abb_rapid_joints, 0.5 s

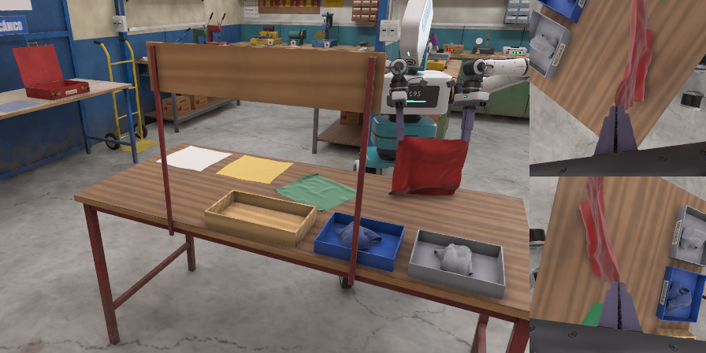R joints 123 38 -99 112 104 -83 0, 448 -120 1048, 29 6 -95, 92 -30 26, 2. L joints 124 38 -99 112 104 -83 0, 449 119 1049, 29 -6 -95, -92 -30 -26, 2. Torso joints 312. Base. Camera 1974 -534 1523, -92 -6 -39, -6 100 0
T_ROB_R: MoveAbsJ [123.4,37.9,-98.6,111.9,103.5,-83.3,-0.2], vmax, fine, tool0;
T_ROB_R: g_MoveTo 2.1;
T_ROB_L: MoveAbsJ [123.8,37.9,-99.0,111.8,103.8,-83.0,-0.3], vmax, fine, tool0;
T_ROB_L: g_MoveTo 2.0;
Set_torso [312.4];
Set_base [0.0,0.0,0.0];

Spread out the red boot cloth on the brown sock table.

T_ROB_R: MoveAbsJ [116.0,33.4,-102.0,101.5,97.4,-79.8,-2.8], vmax, fine, tool0;
T_ROB_R: g_MoveTo 5.2;
T_ROB_L: MoveAbsJ [116.4,33.0,-102.4,101.1,97.9,-79.6,-3.0], vmax, fine, tool0;
T_ROB_L: g_MoveTo 4.9;
